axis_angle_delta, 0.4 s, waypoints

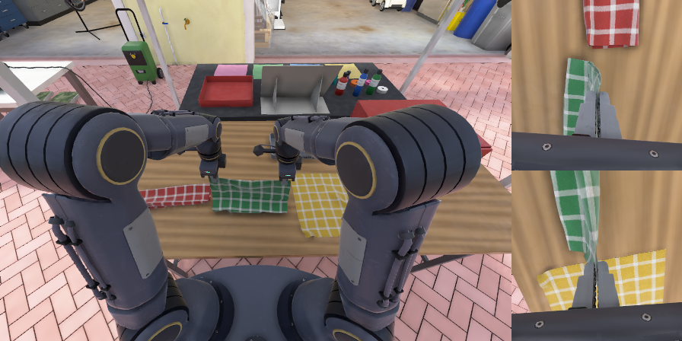R 431 -101 152, 0 -5 -100, 100 -5 0, 3. L 443 144 152, 0 6 -100, 100 -5 0, 2. Base. Head 0 52. Camera 48 0 693, 62 0 -78, 0 -100 0

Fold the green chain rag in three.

right position: 2.4 -0.1 -2.2; rotation: 0.29 -0.96 -0.07 0.2; gripper: 0.4
left position: 2.3 -0.2 -2.2; rotation: -0.06 -0.98 -0.17 0.1; gripper: 0.0
base: 0.0 0.0 0.0
